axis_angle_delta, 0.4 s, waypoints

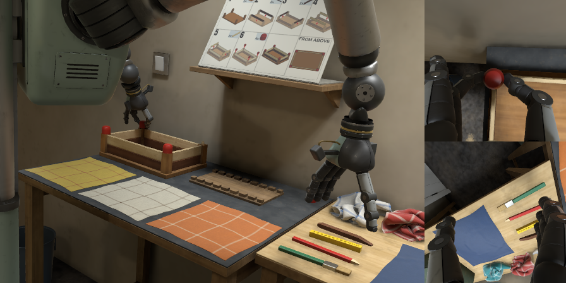R 507 -381 168, 0 0 -100, 0 100 0, 126, tips 0 -75 145, 23 74 147, 0 74 147, -23 74 147. L 472 678 105, 40 27 -88, 40 -91 -10, 24, tips 0 20 143, 23 -83 144, 0 -22 146, -23 -79 145. Base. Camera -138 -969 480, 48 85 -24, 88 -47 9

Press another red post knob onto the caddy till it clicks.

right position: 0.1 0.1 0.0
left position: -0.1 -0.1 -0.9; rotation: -0.50 0.81 -0.31 0.6; gripper: 0.9; thumb: 0.0 -2.9 -1.5; index: 0.0 -0.5 -0.4; middle: 0.0 4.6 -2.8; ring: 0.0 0.0 0.0
base: 0.0 0.0 0.0
